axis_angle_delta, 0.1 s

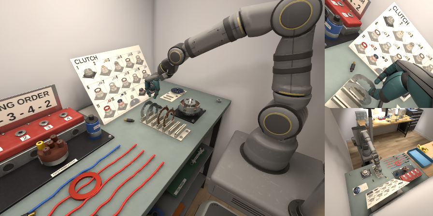R 514 28 131, 0 0 -100, 100 -1 0, 5, tips 13 27 104, 13 52 105, 6 37 63. Base. Camera 121 536 452, 48 -72 -51, -82 -57 3

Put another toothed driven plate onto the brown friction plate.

position: -0.2 -0.1 -2.3; rotation: 0.95 -0.32 0.06 0.6; thumb: 0.0 0.0 0.0; index: 0.0 0.0 0.0; middle: 0.0 0.0 0.0
